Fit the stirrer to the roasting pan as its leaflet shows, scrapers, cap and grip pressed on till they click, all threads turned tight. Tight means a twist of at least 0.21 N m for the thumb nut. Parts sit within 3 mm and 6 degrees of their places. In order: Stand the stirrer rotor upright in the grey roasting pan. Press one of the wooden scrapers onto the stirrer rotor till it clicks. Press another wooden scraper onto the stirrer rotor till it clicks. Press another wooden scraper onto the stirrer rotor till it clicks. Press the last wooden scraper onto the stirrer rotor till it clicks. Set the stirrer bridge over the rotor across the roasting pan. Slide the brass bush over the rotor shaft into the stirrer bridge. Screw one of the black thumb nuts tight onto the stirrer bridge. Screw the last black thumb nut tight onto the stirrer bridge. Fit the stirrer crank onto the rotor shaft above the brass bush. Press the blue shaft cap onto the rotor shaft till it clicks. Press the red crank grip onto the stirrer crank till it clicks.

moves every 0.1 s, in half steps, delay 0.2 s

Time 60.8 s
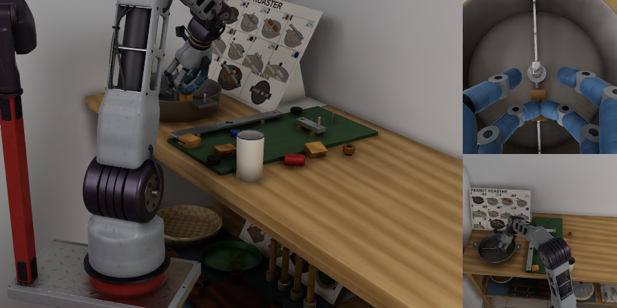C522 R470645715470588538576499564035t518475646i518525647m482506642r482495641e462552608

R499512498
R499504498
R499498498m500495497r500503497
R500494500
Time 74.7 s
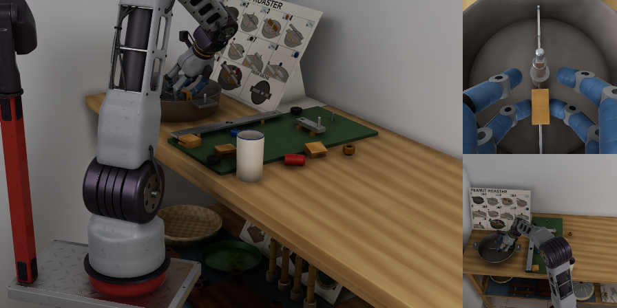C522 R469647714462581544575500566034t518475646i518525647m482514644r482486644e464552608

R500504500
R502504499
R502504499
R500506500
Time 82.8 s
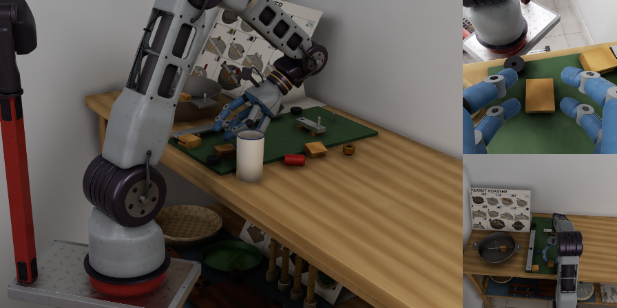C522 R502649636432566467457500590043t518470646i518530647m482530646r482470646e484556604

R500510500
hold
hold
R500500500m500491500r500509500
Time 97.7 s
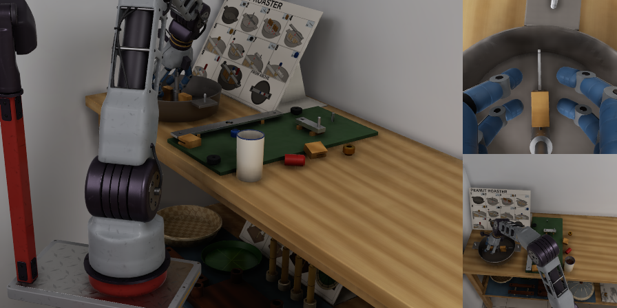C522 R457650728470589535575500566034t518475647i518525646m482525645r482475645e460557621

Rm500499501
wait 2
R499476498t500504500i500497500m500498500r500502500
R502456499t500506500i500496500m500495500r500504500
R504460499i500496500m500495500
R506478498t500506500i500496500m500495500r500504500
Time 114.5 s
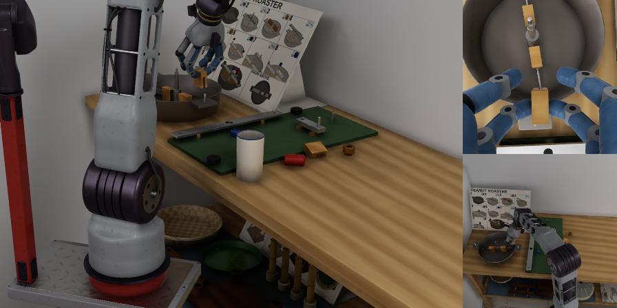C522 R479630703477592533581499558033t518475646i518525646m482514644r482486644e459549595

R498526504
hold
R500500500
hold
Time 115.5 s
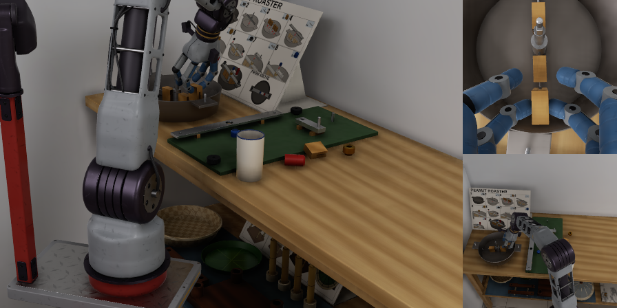C522 R476642706473591531575500567033t518475646i518525646m482514644r482486644e462551604

R500522500
R500514500
R500506500
R500504500
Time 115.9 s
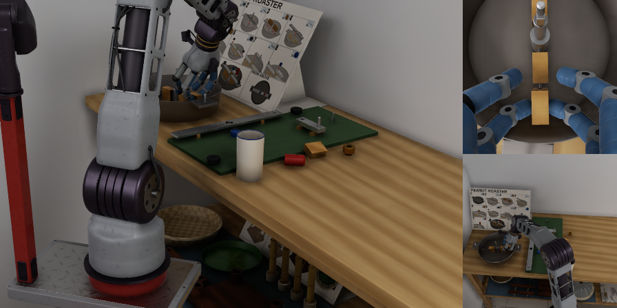C522 R476647706473591531574500567033t518475646i518525646m482514644r482486644e463551606

hold
hold
hold
R501500502499502498500
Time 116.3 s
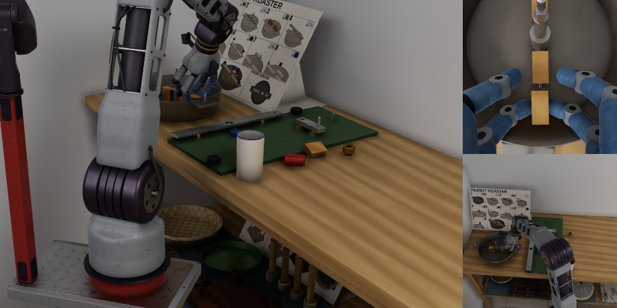C522 R476647706473591531575500567033t518475646i518525646m482514644r482486644e463551606

R501504502495502496500
R498506501
R498504501
R502504499
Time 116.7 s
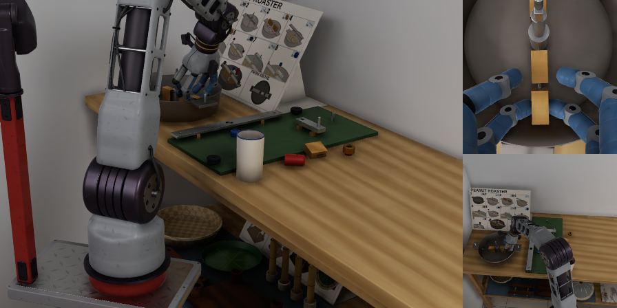C522 R476648707475592529575500566033t518475646i518525646m482514644r482486644e463552607

hold
R500504500
R500506500
hold
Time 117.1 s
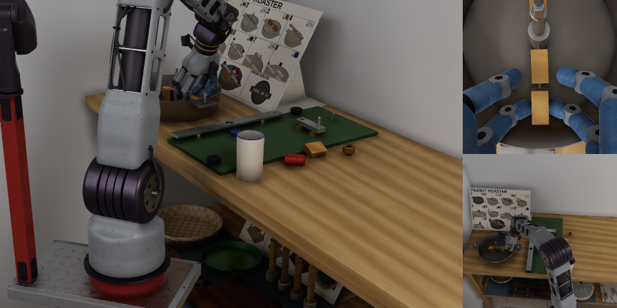C522 R476649707475592529575500566033t518475646i518525646m482514644r482486644e463552607

R500502500
hold
hold
Rm500509499r500491499
Rm500508498r500492498
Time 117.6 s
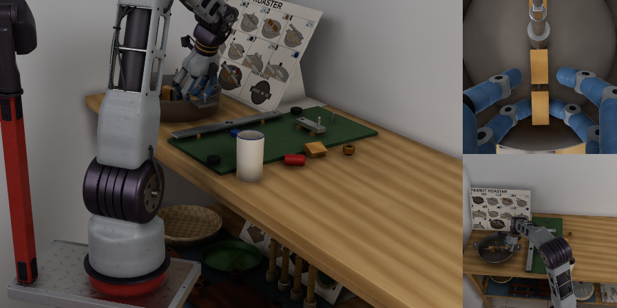C522 R476650707475592529575500566033t518475646i518525646m482514644r482486644e463552607

Rm500508498r500492498
Rm500510500r500489500
Rm500505503r500495503
Rm500501503r500499503
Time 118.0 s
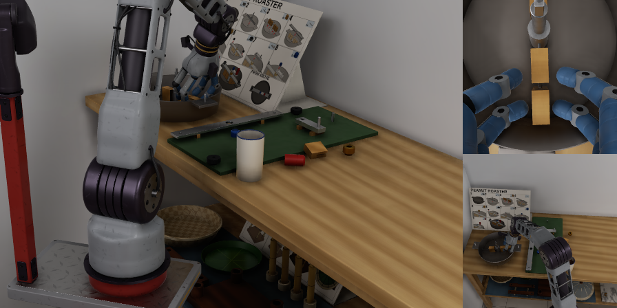C522 R476650707475592529575500566033t518475646i518525646m482523642r482477642e463552607

Rm500498503r500502503
Rm500498502r500502502
hold
hold
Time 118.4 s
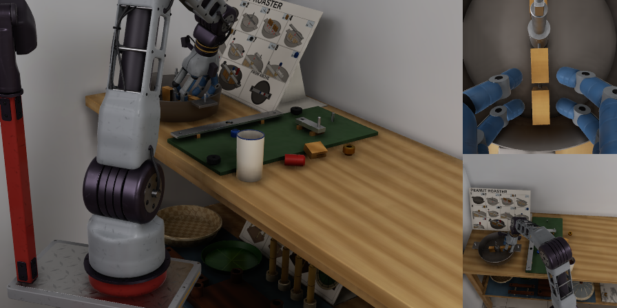C522 R476650707475592529575500566033t518475646i518525646m482525646r482475646e463552607

hold
R500476500t500502500i500497500m500498500r500502500
R500454500t500504500i500495500m500496500r500504500
R500458503r500504500
R499478506t500504500i500495500m500496500r500504500
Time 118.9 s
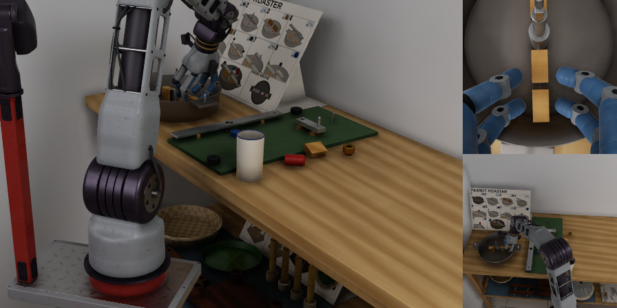C522 R476644707475592529575500566029t518477646i518523646m482523646r482477646e462551605

R500488503t500504500i500495500m500496500r500504500
R500492500i500495500m500496500r500504500
Rt500504500i500495500m500496500r500504500
R500498500t500504500i500495500m500496500r500504500
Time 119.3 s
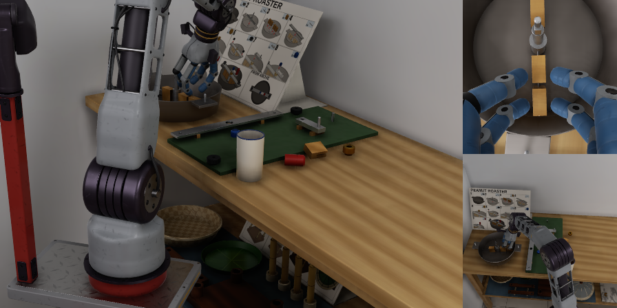C522 R476641707475592529575500566020t518482646i518518646m482519646r482481646e462551605

Ri500495500m500496500r500504500
R500502500t500504500i500495500m500496500r500504500
Ri500495500m500496500r500504500
R500504500t500504500i500495500m500496500r500504500
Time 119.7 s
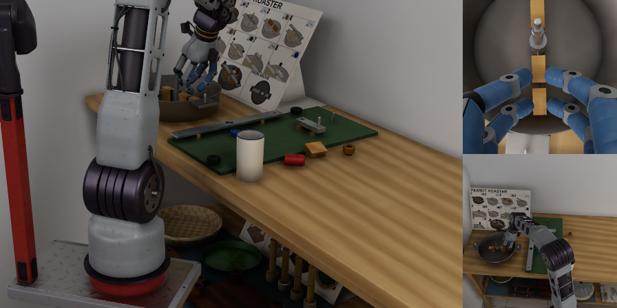C522 R476641707475592529575500566009t518486646i518512647m482514646r482486646e462551605

R500506500t500504500i500495500m500496500r500504500
R500508500i500495500m500496500r500504500
R500510500t500504500m500496500r500504500
R500514500t500504500m500496500r500504500
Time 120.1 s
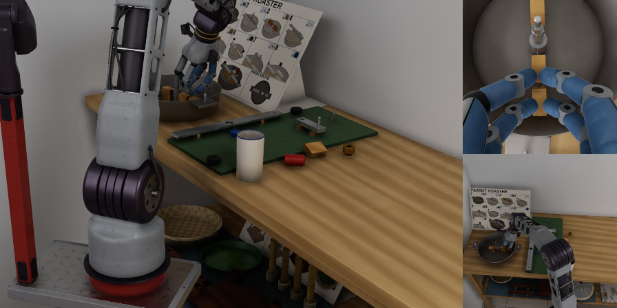C522 R476642707475592529575500566000t518491646i518507647m482510646r482490646e462551605

R498518501t500504500m500496500r500504500
R497522502t500503499i500494498m500496499r500504499
R500522503t500504498i500492497m500494498r500506498
R498526504
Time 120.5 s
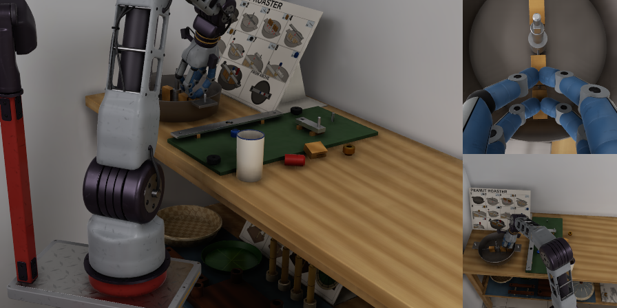C522 R476644707475592529575500566000t518493647i518506648m482507647r482494646e462551606

R497526502i500493497m500494498
hold
R498518501
R500508500
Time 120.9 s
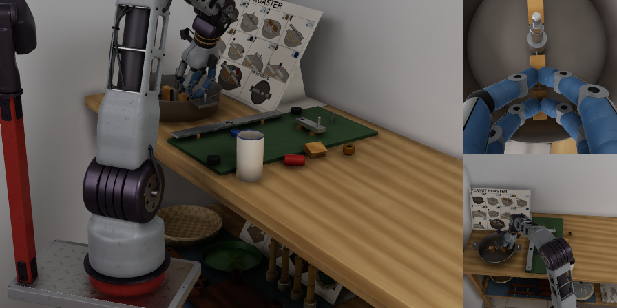C522 R476645707476593529575499566000t518493647i518505647m482507646r482494646e462551606

R500500500t500503498i500494497
R502492499
R502486499
R500484500
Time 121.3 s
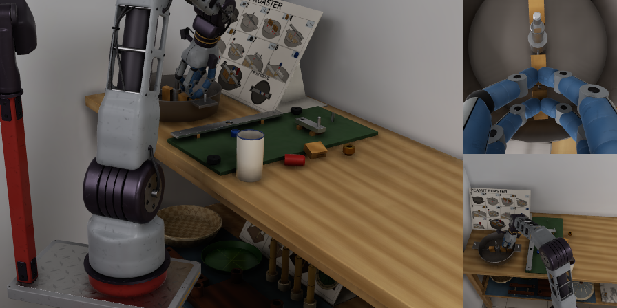C522 R476644707475593528575500566000t518492646i518505647m482507646r482494647e462551606

R500490500i500495498r500505498
hold
Rm500495498
Rt500503499
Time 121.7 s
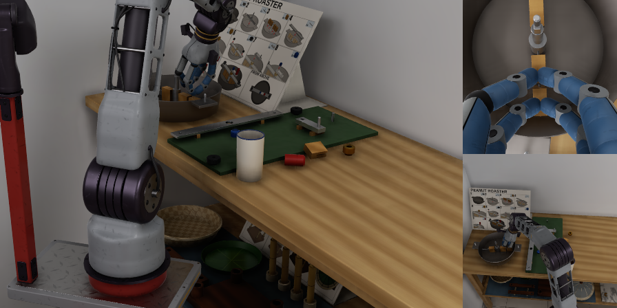C522 R476642707475593529575500566000t518492646i518505647m482507646r482494647e462551605

R500498500i500496498r500504498
R504482495503510500500t500496500i500503499m500502499r500497499
R514464485505524504500t500485500i500517500m500515500r500485500
R540454460509542508500t500478500i500525500m500523500r500477500
R564458436513556510500t500481500i500523501m500521501r500479501
R578464424514560509500t500490500i500514500
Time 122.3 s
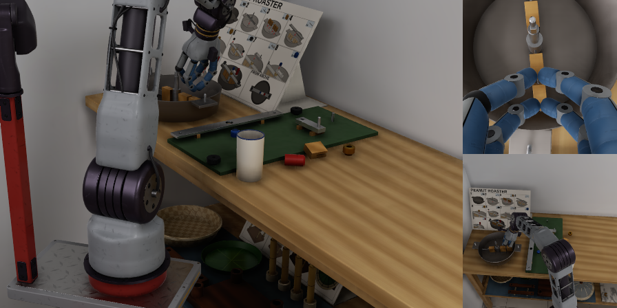C522 R479637705477591534583500556014t518483647i518513647m482514646r482487646e460549597

R581476421512558509500m500505500
R581486418512554509500i500501500
R581492418510554507500
R582496420510554507500t500501500i500499500
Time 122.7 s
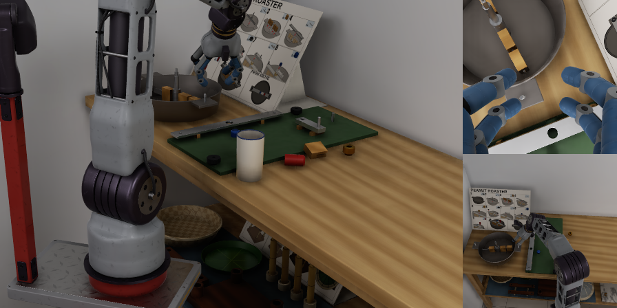C522 R494630691487586549598503520046t518469647i518531647m482530647r482470647e455547583

R582500420510552507500
R584504419510552507500
R582508420509552508500
R582512423509554508500
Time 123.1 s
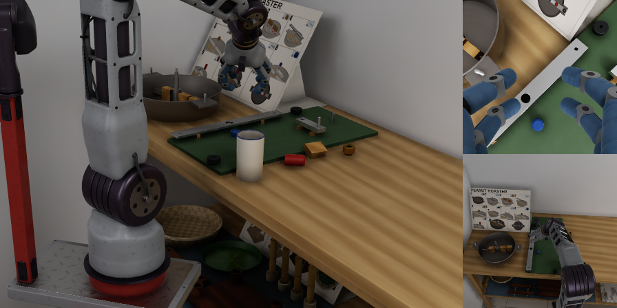C522 R515629672506580559597510476045t518470647i518530647m482530647r482470647e446547572

R582516423510554507500
R581524421510554507500
R579530425510556507500
R570538434510556507500
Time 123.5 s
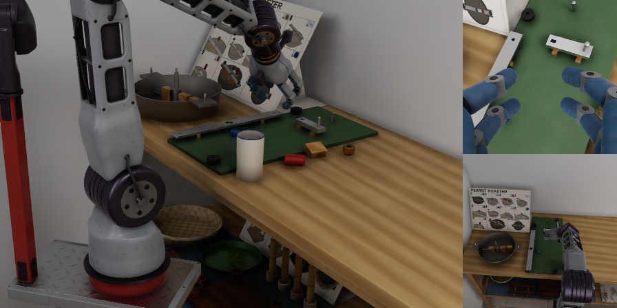C522 R534631654525577559579520442044t518470647i518530647m482530647r482470647e443547572

R559544445510552507500
R539546465508540507500
R521542481505528504500
R508526494501516502500
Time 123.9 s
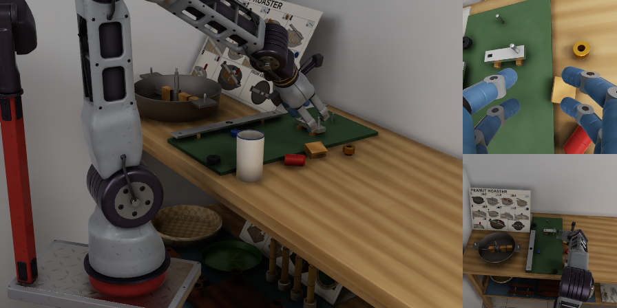C522 R547638642541574553552529420044t518470647i518530647m482530647r482470647e445547574

R502508499
hold
hold
R502516503502498506500
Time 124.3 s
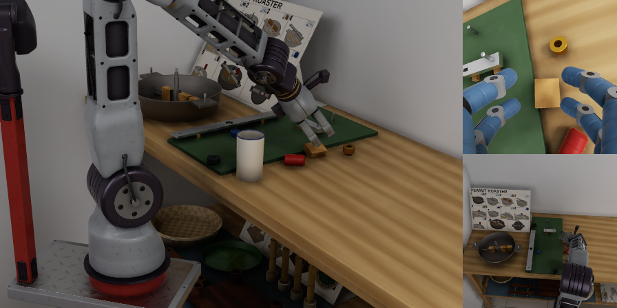C522 R550644639546574549540532414044t518470647i518530647m482530647r482470647e448547575

R504530505504496512500
R504534502502496509500
R502530499
R500526500
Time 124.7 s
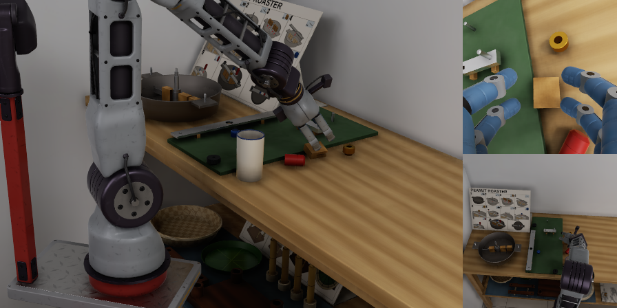C522 R550647640542575551540535415044t518470647i518530647m482530647r482470647e452547576

R500518500
R500510500
hold
hold
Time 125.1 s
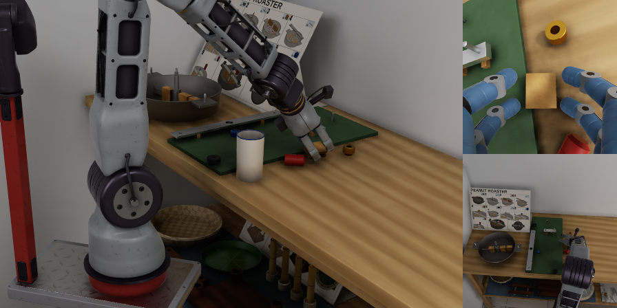C522 R550653640541576551540535416044t518470647i518530647m482530647r482470647e456547578

hold
Rm500490501r500510501
Rm500482495r500518495
Rm500482495r500518495
Rm500482494r500518494
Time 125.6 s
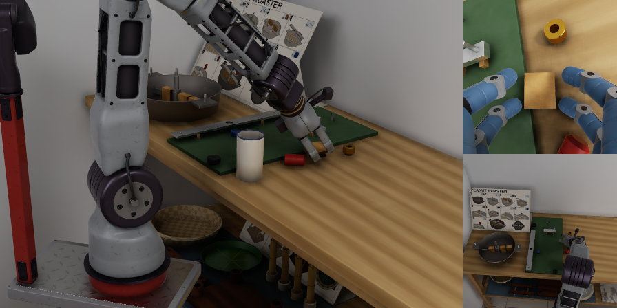C522 R550653640541576551540535416044t518470647i518530647m482524647r482476647e456547578

Rm500482494r500518494
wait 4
R500488500501500502500
R498476501502502506500
R488462501512508526500
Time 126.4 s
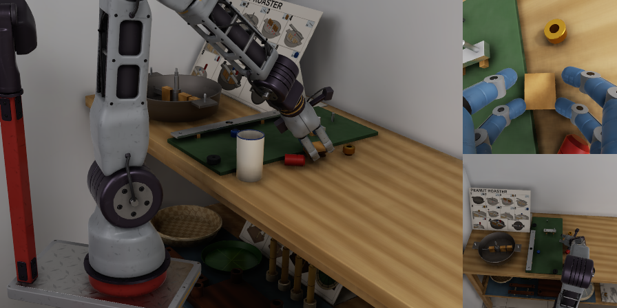C522 R550652640540576551540536416044t518470647i518530647m482523646r482477646e456547578

R477454500521516547500
R460458497521522564500
R444470500519528578500
R437484500511532587500
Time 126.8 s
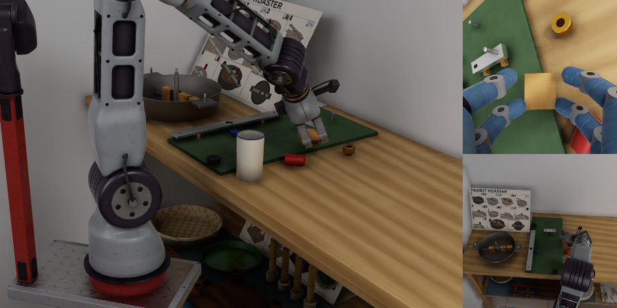C522 R545644640522579557516555418044t518470647i518530647m482523646r482477646e453547577

R436496501503534590500
R435508504491534590500
R438518504482532589500
R448530504474530582500
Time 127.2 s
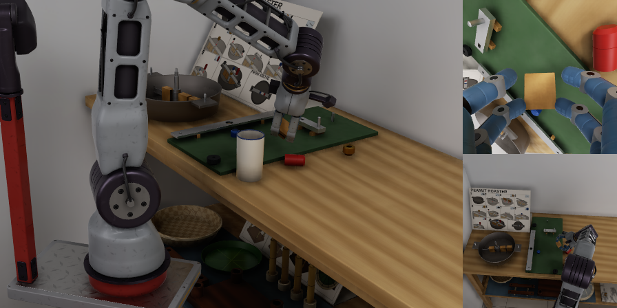C522 R531642640489580559466552422044t518470647i518530647m482523646r482477646e457547578

R461544505469528571500
R477544503476518548500
R491532502488508524500
R497518500
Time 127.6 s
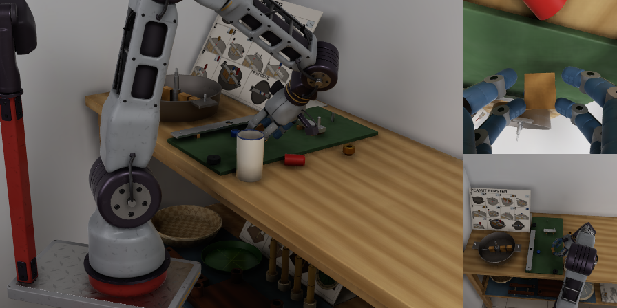C522 R520650640455575548430504428044t518470647i518530647m482523646r482477646e474549584

R500508500500500503500
hold
hold
R498504501m500492498r500508498
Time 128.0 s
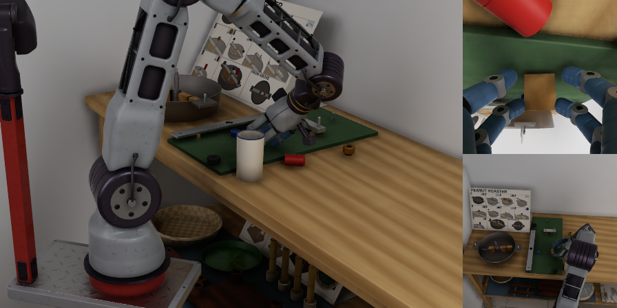C522 R520651640452573548429499429044t518470647i518530647m482523646r482477646e477550585

Rm500513500r500487500
Rm500512500
Rm500512500r500487500
Rm500508500
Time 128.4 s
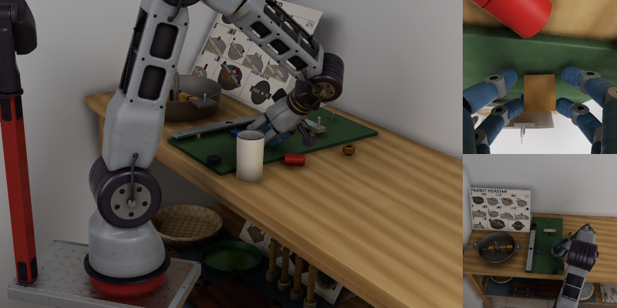C522 R520652640452574547429499429044t518470647i518530647m482530646r482469646e477550585

Rm500502500r500499500
Rm500499501r500502500
hold
hold
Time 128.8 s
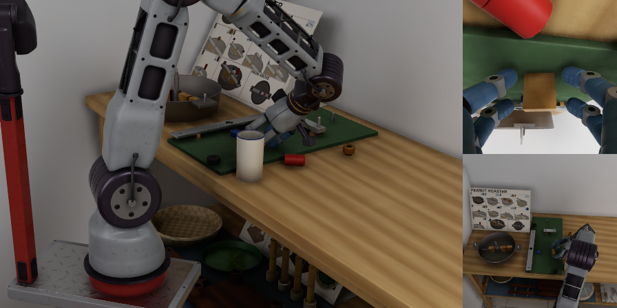C522 R520652640452574547430500429044t518470647i518530647m482535646r482464646e477550585

hold
R500490500m500497500r500503501
R502480499500498497500m500499500r500501501
R505464494499486486500t500504499i500494498m500494499r500505499
R510454490498472474500t500499500i500500499m500497500r500503500
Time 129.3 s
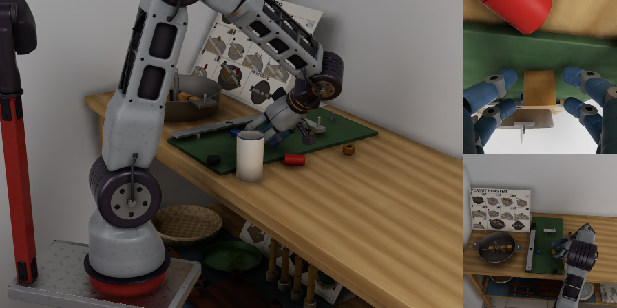C522 R520650640452574547430500429044t518470647i518530647m482533647r482466647e476550585

R513456488497456462500t500499500i500501500
R515466486497442452500
R511474492496436448500
R509480496497434450500i500501500
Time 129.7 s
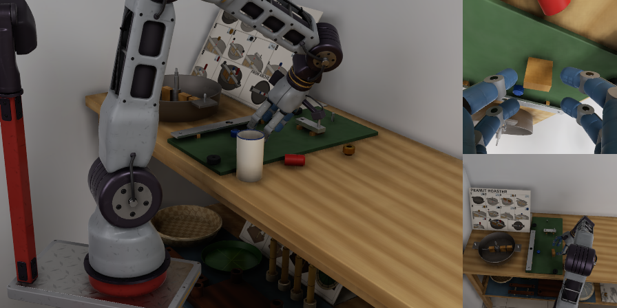C522 R522642638460585535452513413043t518470646i518529646m482531647r482469647e469548583

R506486501498434451500
R502492506498434451500
R497496512498434451500
R492498519498434454500
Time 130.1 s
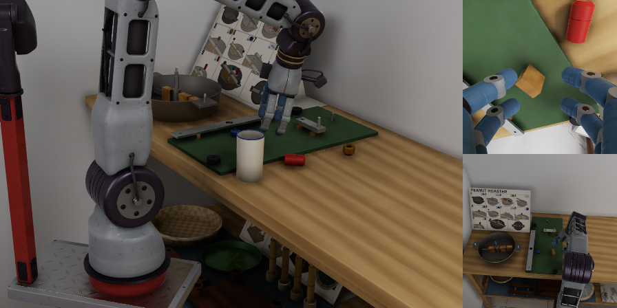C522 R525639636482597519506520402044t518470646i518530646m482531647r482469647e460547581

R484502525497438457500
R479506531497446462500
R478508534498458471500
R479510531498472481500
